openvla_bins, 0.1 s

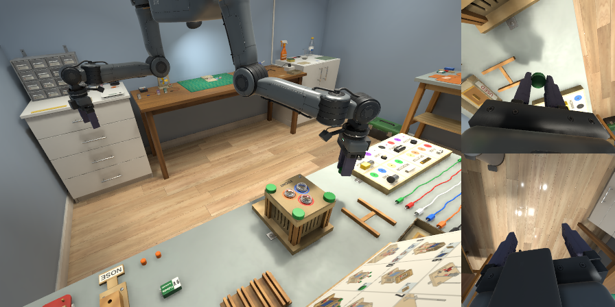R -632 -141 998, 5 84 55, -76 -32 57, 94. L 368 50 714, 6 83 55, 10 -55 83, 29. Base. Camera 565, -5 -84 -54

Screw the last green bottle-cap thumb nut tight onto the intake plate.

128 128 128 128 128 128 255 111 124 120 126 96 109 51 128 128 128
